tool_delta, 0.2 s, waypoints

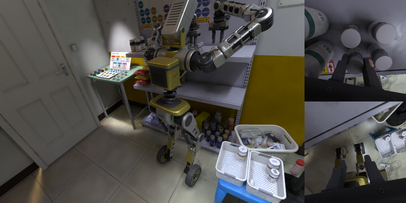R 409 248 1040, 0 100 0, 70 0 -72, 39. L 309 307 1298, -1 100 0, 61 0 -80, 30. Base. Camera 1448, -8 53 84, 99 15 0

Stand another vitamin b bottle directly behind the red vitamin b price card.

R500500500 L501501506500500500470 B500500500
